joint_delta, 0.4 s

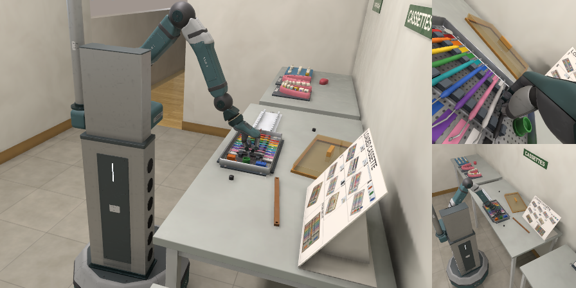R joints 95 31 124 -16 0, 30 -517 28, -1 -7 -100, -8 -99 7, 0, tips 14 41 124, 18 52 126, 6 44 68. Torso joints 616. Base. Camera -1323 -623 656, 90 17 -41, 21 -97 7

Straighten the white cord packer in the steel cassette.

R495502501497504500t500503499i500497499m500500500 B500500500
